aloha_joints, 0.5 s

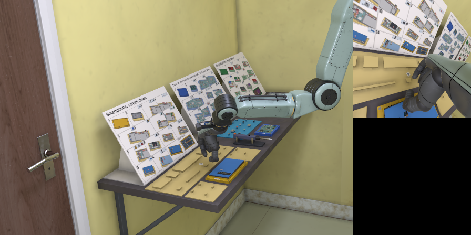R joints -40 12 84 -36 -88 79, 548 240 44, 1 1 -100, 77 -64 0, 23, tips 22 25 129, 23 80 131, 7 53 90, -13 48 79. Torso joints 770. Base. Camera -142 1501 649, 52 -80 -29, -85 -52 -9
[-0.700, 0.216, 1.458, -0.635, -1.531, 1.375, 0.20, 0.022, 0.025, 0.129, 0.023, 0.080, 0.131, 0.007, 0.053, 0.090, -0.013, 0.048, 0.079, 0.770, 0.000, 0.000, 0.000]

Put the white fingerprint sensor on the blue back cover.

[-0.636, 0.387, 1.179, -0.648, -1.626, 1.659, 0.06, 0.023, 0.036, 0.128, 0.024, 0.072, 0.130, 0.007, 0.053, 0.090, -0.013, 0.048, 0.079, 0.770, 0.000, 0.000, 0.000]
